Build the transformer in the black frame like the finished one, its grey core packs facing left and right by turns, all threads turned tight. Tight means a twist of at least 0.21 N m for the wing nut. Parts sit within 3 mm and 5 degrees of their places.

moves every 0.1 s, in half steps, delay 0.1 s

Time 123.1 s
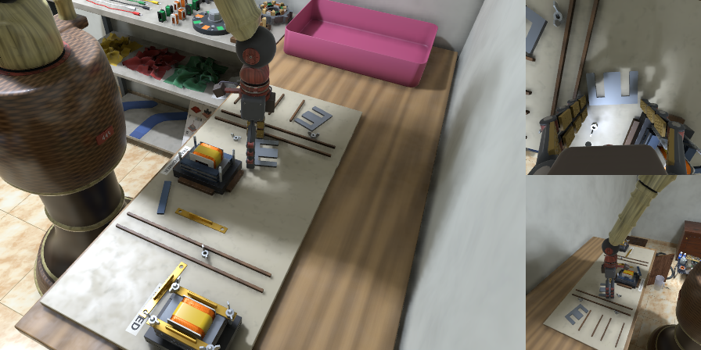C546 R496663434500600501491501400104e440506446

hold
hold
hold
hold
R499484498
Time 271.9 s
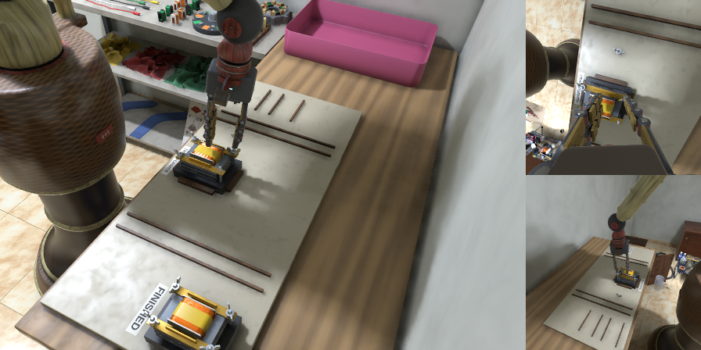C546 R480641420486599502598514485045e424493441

R518506517
R504512502
R493508478
R489500459
R481496455
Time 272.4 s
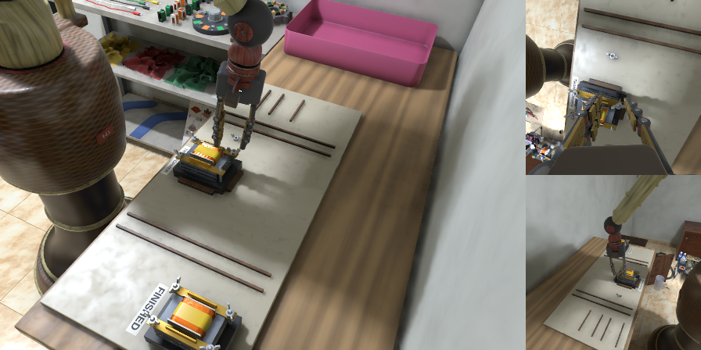C546 R484643420486599502598514485045e428495441

R473496460
R467496476
R464498497
R473498513
R486496522
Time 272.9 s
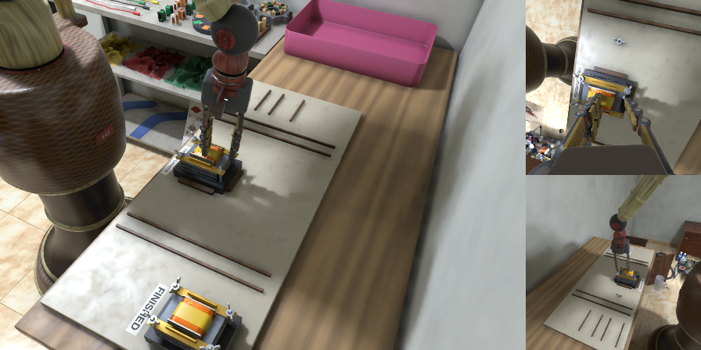C546 R477643414487599503598513485045e424494438

R494488516
R500482507
R514484510
R528492520
R535498527
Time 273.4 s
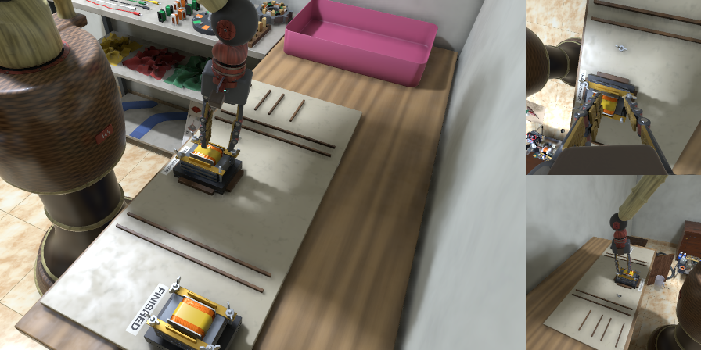C546 R478641418486599502598514485045e423492440

R533500528
R520506518
R502512503
R493508478
R489500459
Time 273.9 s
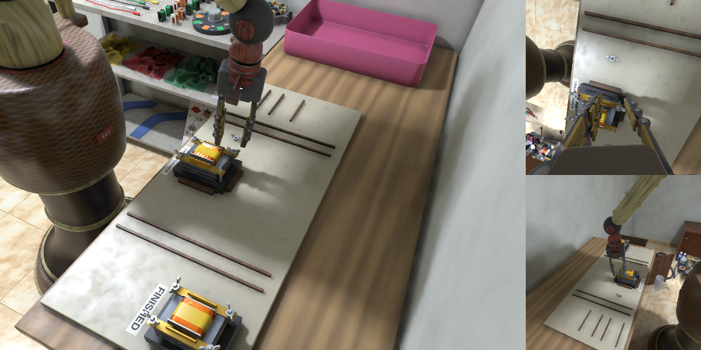C546 R484643422486599502598514485045e428495442

R480496453
R472496459
R465496477
R466498499
R476498514
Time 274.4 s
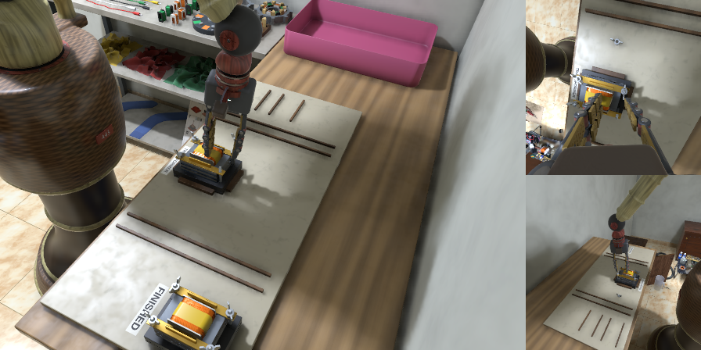C546 R478643413487599503598514485046e425495437

R487496521
R493488514
R498482508
R513484513
R528492520
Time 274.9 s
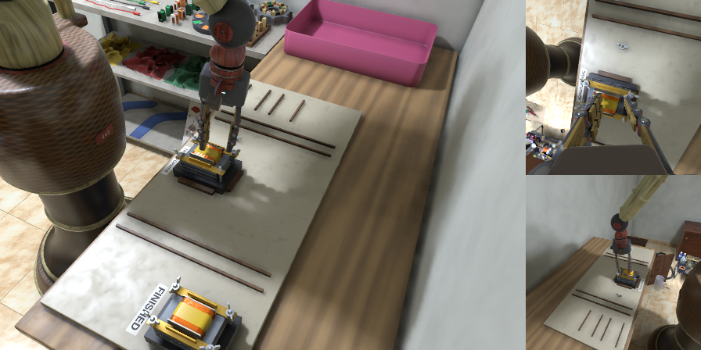C546 R476641417486599502598514485045e423492439

R532498526
R526500528
R515506519
R502510503
R493508478
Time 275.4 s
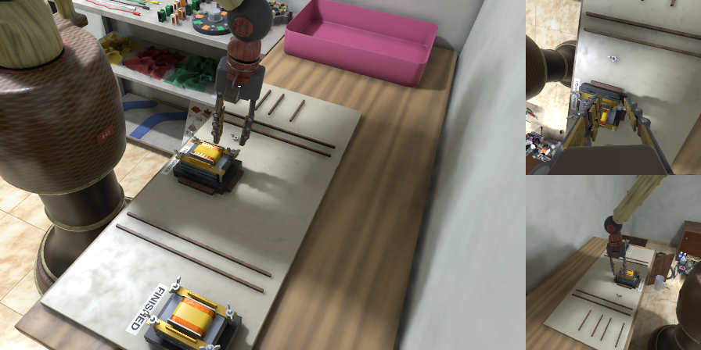C546 R483642423486599502598514485045e427494442

R491500462
R495488467
R499480484
hold
R498494501
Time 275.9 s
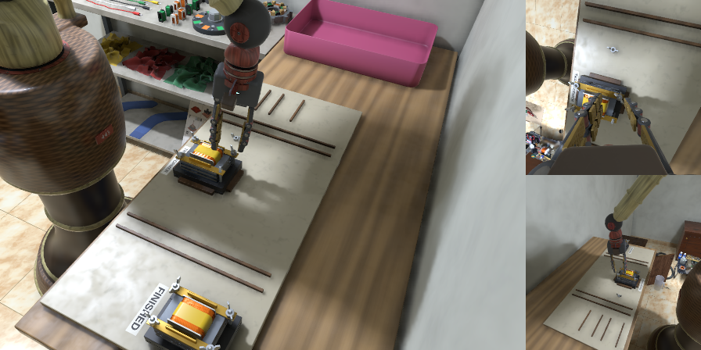C546 R483641417486599503598514485045e426495439

hold
hold
R497484499
R497470502499504498471
R498470508496518498500
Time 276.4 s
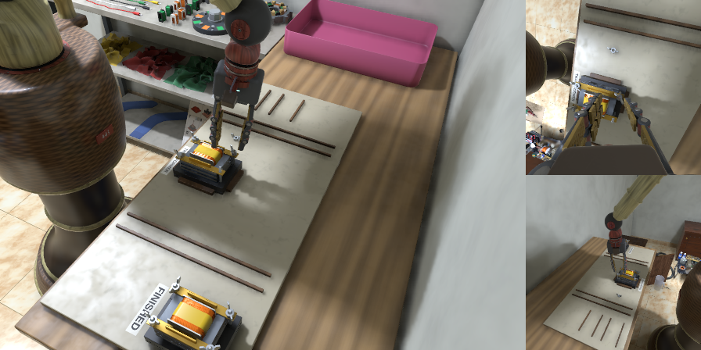C546 R483639417486599502598514485045e426494440

R497480517494534499500
R499488527493554497500
R500494536492570496500
R501496540492580496500
R499498542492584496500
